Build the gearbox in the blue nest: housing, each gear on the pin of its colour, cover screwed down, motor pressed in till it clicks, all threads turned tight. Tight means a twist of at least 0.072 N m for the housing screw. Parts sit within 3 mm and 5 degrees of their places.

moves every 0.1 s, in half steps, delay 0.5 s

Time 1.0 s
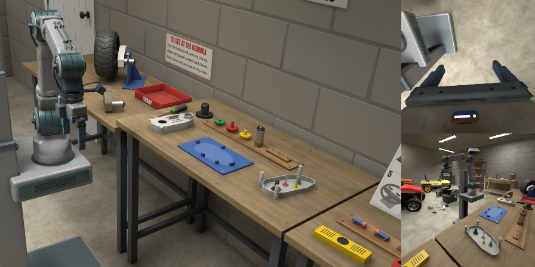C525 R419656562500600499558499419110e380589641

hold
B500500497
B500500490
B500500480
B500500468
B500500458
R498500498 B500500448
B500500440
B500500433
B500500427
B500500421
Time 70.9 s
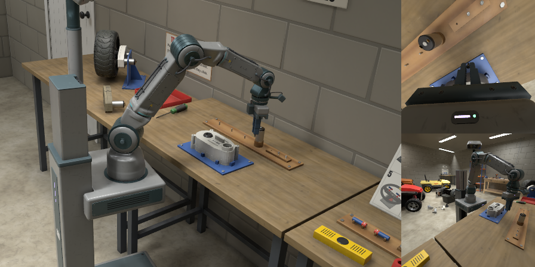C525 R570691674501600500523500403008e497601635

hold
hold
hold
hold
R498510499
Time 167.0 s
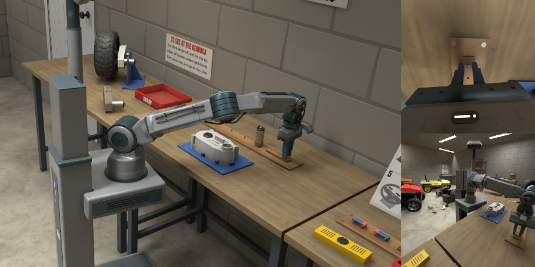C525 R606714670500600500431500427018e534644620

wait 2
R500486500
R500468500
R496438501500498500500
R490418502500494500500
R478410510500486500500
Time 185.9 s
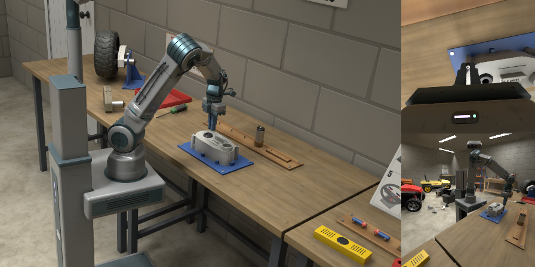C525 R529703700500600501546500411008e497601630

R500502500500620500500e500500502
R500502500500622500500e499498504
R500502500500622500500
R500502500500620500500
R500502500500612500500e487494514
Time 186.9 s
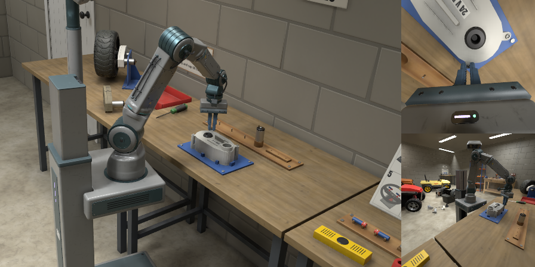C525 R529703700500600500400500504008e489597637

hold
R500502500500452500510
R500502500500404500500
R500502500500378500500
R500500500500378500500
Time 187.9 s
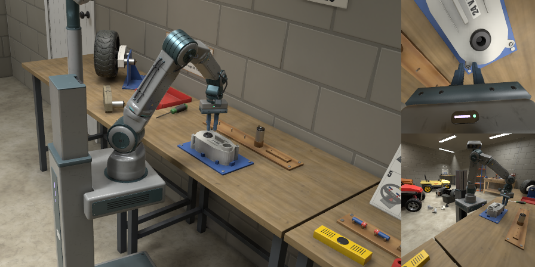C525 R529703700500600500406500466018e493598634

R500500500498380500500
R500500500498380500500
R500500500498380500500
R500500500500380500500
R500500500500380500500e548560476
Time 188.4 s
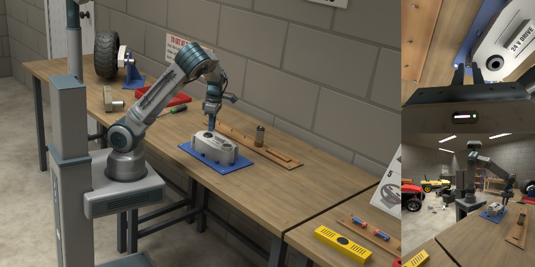C525 R529703700500600500483500402018e504606624

R500500500500380500500
R502500500500380500500
R500500500498378500500e538556489
R500500500498378500500
R500502500500380500500e535558493
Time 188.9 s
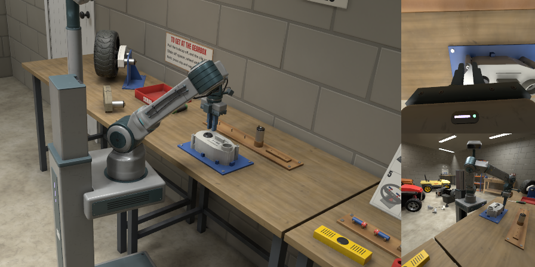C525 R529703700500600500576500435018e516618617

R500500500500380500500
R500500500500380500500e528556497
R500500500500378500500
R500500500500378500500e512526499
R500500500500380498500e504506501
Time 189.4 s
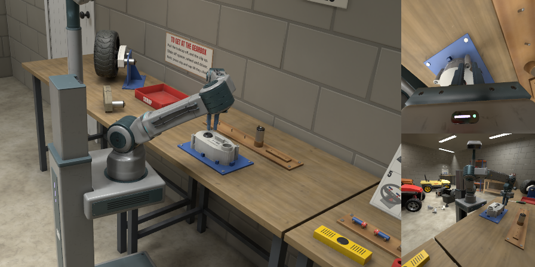C525 R529703700500600500594500534018e526633613

R500500500500380498500e498494500
R500500500500378500500e496494501
R500500500500378500500e499498502
R498500500500380500500e500502500
R500500500500380500500e504508501
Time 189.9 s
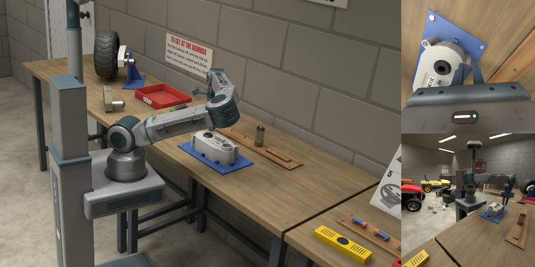C525 R529703700500600500518500598018e532645612

R500500498500386500500
R500500500500424500500
R500500500
hold
hold
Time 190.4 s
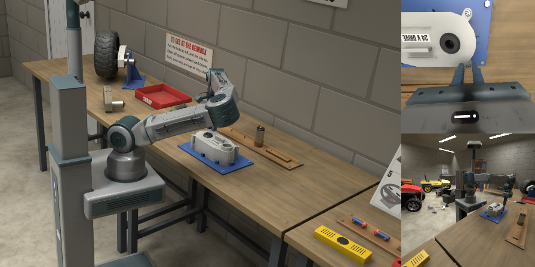C525 R529703700500600500424500565018e532644612

hold
R500500500500546500482
R500500500500592500500e482462500
R500500500500620500500
R500500500500622500500
R500500500500622500500e472446505
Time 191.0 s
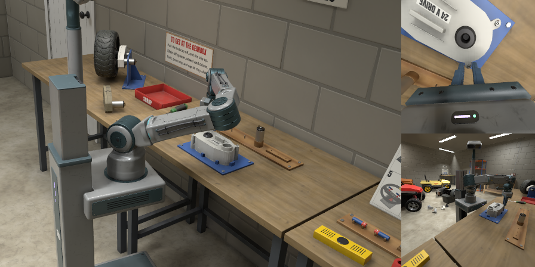C525 R529703700500600500404500526018e533647612

R500500500500620500500
R500500500500620500500
R500500500500620500500
R500500500500622500500e463446515
R500500500500622500500
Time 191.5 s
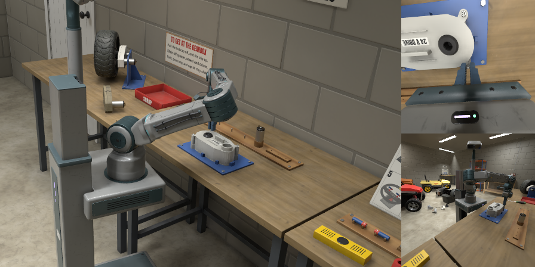C525 R529703700500600500445500583008e529638612

R500500500498620500500
R500502500498620500500
R500502500500620500500
R500502500500620500500
R500502500500620500500
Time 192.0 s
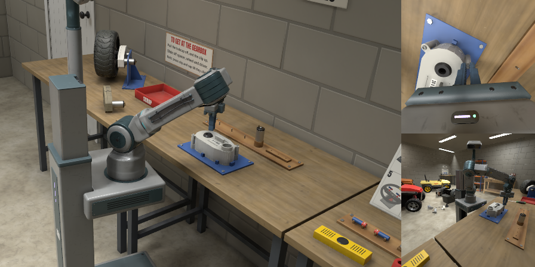C525 R529703700500600501544499590008e520624614

R500502500498622500500
R500502500500622500500
R500502500500620500500
R498502500500620500500
R498502500498620500500
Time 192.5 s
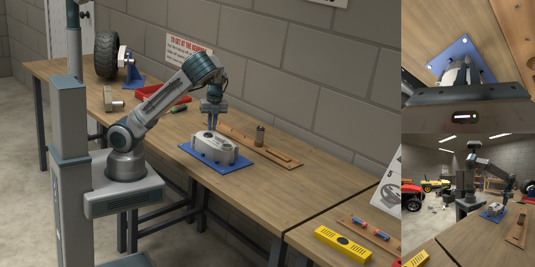C525 R529703700500600501600500507008e509610621

R498502500498620500500
R498502500500620500500e475486525
R500502500500620500500e490494509
R500502500500620500500e499500502
R500502500500620500500e504502499
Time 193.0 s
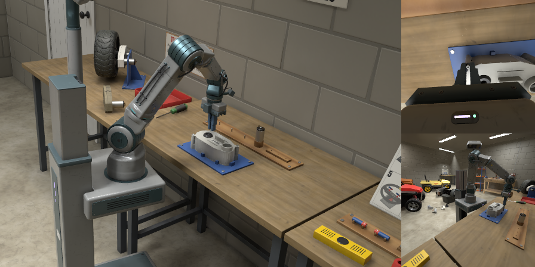C525 R529703700500600501555501417008e497601630

R500502500500620500500e500500500
R500502500500620500500e499498502
R500502500500622500500
R500502500500622500500e485492516
R500502500500614500500
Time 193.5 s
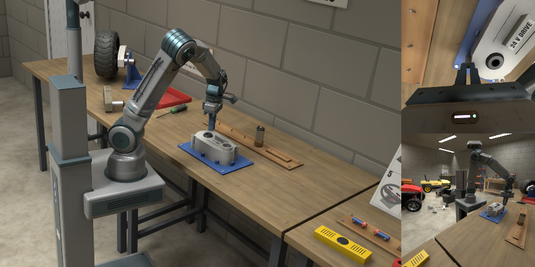C525 R529703700500600500456500410008e492598635

R500502500500574500500e493498506
hold
hold
hold
R500502500500452500510
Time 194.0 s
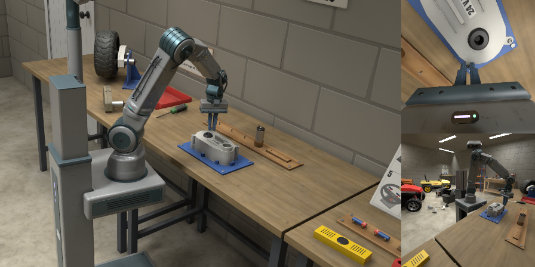C525 R529703700500600500400500494008e490597637

R500502500500406500500
R500502500500380500500
R500500500500378500500
R500498500500378500500
R500500500500380500500
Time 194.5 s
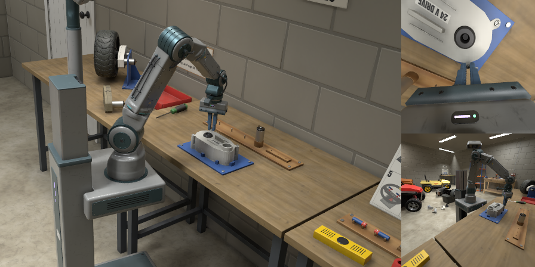C525 R529703700500600500404500527008e489596637

R500500500500380500500
R500500500500380500500
R502500500500378500500
R502500500500380500500
R500500500500380500500
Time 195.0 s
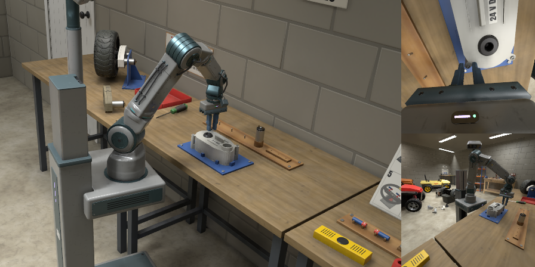C525 R529703700500600500421500439018e497601630

R500500500500380500500
R500500500498378500500
R500500500498380500500
R500500500500380500500e543556481
R500500500500380500500
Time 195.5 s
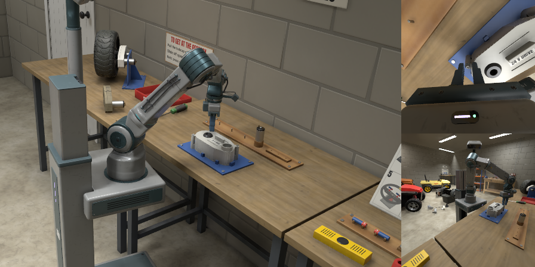C525 R529703700500600500514500401018e509611620

R500500500500378500500e539560484
R500500500500378500500
R500500500500380500500e535558491
R500500500500380498500
R500500500500380498500e528554497
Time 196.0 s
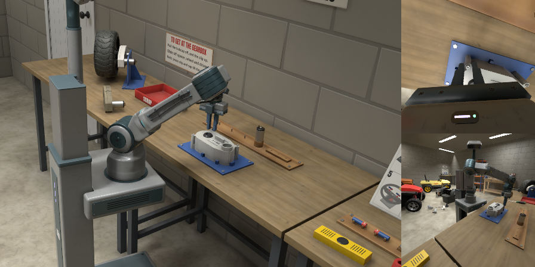C525 R529703700500600500592500462018e520624615

R500500500500380500500
R500500500500380500500e513526501
R500500500500378500500e504508501
R498500499498378499500e498494500
R500500500498378500500e502504501
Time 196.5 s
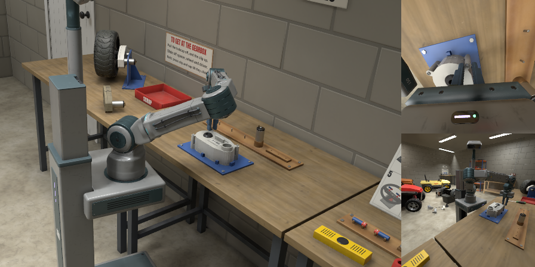C525 R529703700500600500579500561018e529638612

R500500500500380500500e500500500
R500500500500380500500e498496499
R500500500500380500500e500500498
R500500500500386500500
R500500500500424500500
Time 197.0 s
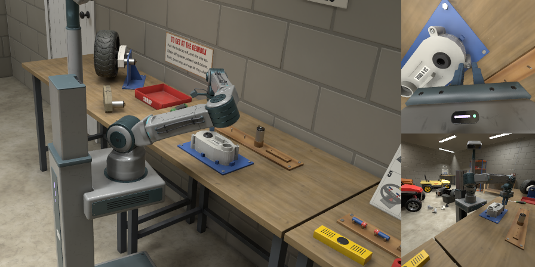C525 R529703700500600500487500599018e532644612

hold
hold
hold
hold
R500500500500546500482
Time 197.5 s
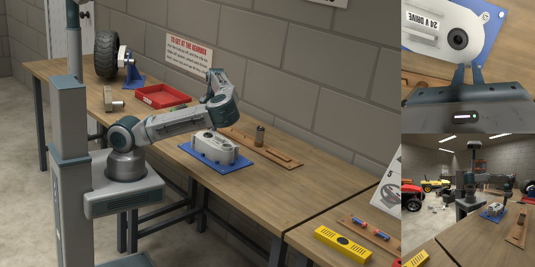C525 R529703700500600500408500540018e533645612

R500500500500592500500e484462500
R500498500500620500500
R500500500500622500500
R500500500500622500500e470446503
R500500500500620500500
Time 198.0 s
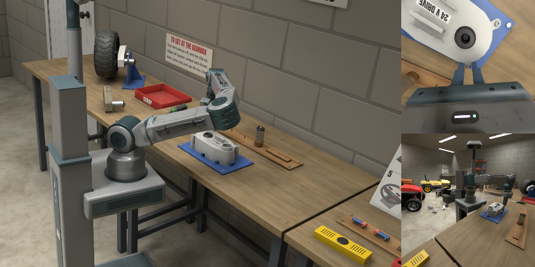C525 R529703700500600500404500528018e533647612

R500500500500620500500
R500500500500620500500e464444511
R500500500500622500500
R500500500500622498500
R500500500500620498500
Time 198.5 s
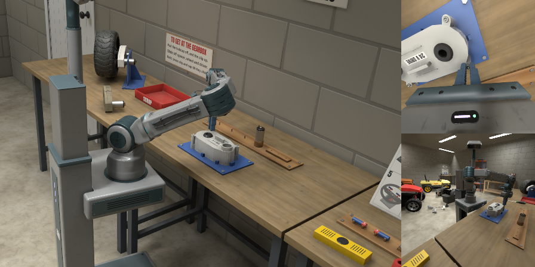C525 R529703700500600500473500596008e527635612

R500500500500620500500
R500500500500620500500e457452527
R500500500500620500500
R500500500500620500500
R500500500500620500500
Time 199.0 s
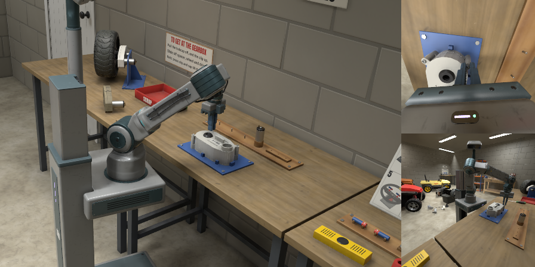C525 R529703700500600500570500571008e518621616

R500500500500622500500
R500500500500622500500
R498500500500620500500
R498500500500620500500
R498500500500620500500
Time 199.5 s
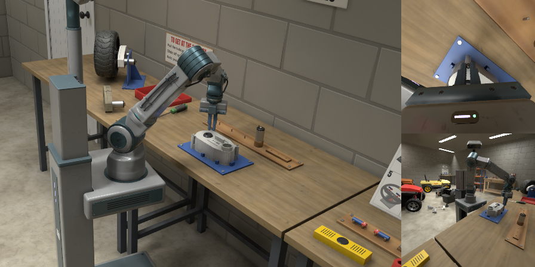C525 R529703700500600501597500475008e506608622

R500500500500620500500e477486524
R500500500500620500500e490494511
R500500500500620500500e500500500
R500500500500622500500e502502500
R500500500500622500500e504502499
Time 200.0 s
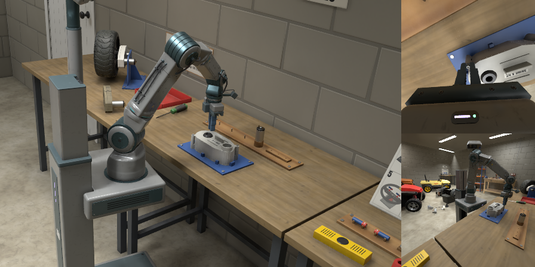C525 R529703700500600500527500404008e495600631

R500500500500622500500
R500500502500620500500e487494514
R500500502500620500500e488494511
R500500500502612500500
R502500500502574500500
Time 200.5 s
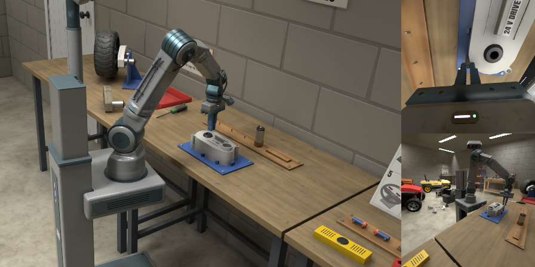C525 R529703700500600500430500429008e492598634

R502500500500532500500
hold
hold
R500500500
R500500500500474500510
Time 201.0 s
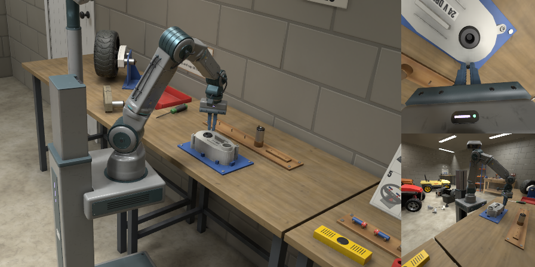C525 R529703700500600500402500520008e490597637

R500500500500430500500
R500500500500394500500
R500500500500382500500
R500500500500380500500
R500500498500380500500
R501500498500380500500e539528466
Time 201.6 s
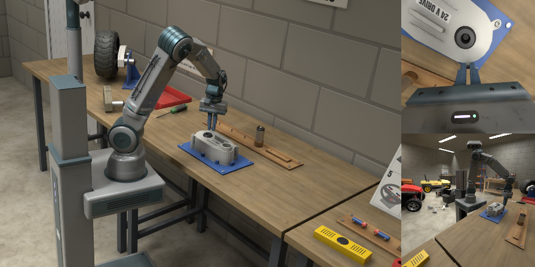C525 R529703700500600500402500521017e489597637

R502500500500380500500
R500500500500378500500
R500500500500378500500
R500500500500380500500
R500500500500380500500
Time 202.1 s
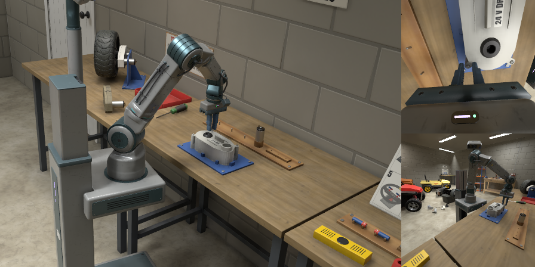C525 R529703700500600500428500431018e498602629

R500500500498380500500e551556471
R500500500498380500500
R500500500500380500500
R500500500500380500500
R500500498500378500500e541558484
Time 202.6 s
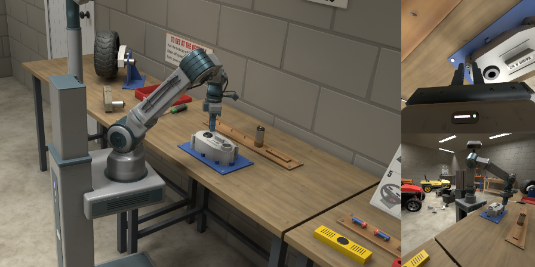C525 R529703700500600500524500403018e509611620

R500500500500378500500
R500502500500380500500e537560491
R500500500500380498500
R500500500500380498500e530556497
R500500500500380500500
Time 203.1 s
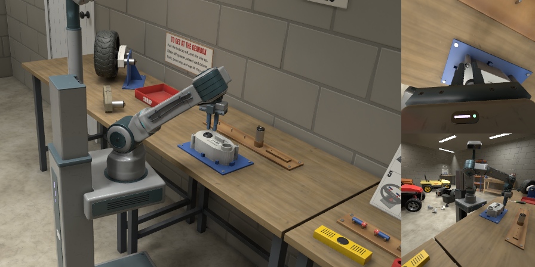C525 R529703700500600500596500472018e521625614

R500500500498380500500
R500500500498378500500e509516504
R498500500500378500500e498494500
R500500500500380500500
R500500500500380500500e500500500
